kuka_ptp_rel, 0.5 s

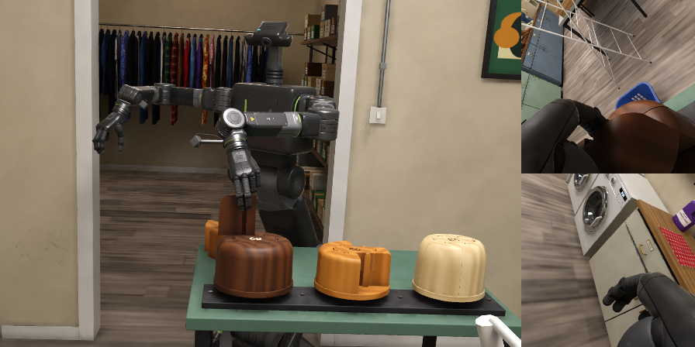R joints 95 89 -93 115 73 -59 31, 420 -421 262, 0 0 -100, 100 0 0, 70, tips 15 4 124, 24 89 125, 6 89 125, -10 41 66, -22 39 59. L joints 88 37 -88 64 50 -92 73, 611 377 247, -16 13 -98, -64 -77 0, 46, tips 16 -14 125, 25 -74 125, 7 -77 124, -10 -43 56, -22 -42 51. Torso joints 386. Base. Camera 1750 1302 623, -78 -60 -20, -61 79 5

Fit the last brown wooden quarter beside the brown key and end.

R: GRIP(70.2)
L: PTP_REL {A1 -0.92, A2 0.14, A3 -0.02, A4 0.25, A5 -0.39, A6 0.59, A7 0.61}
L: GRIP(31.8)
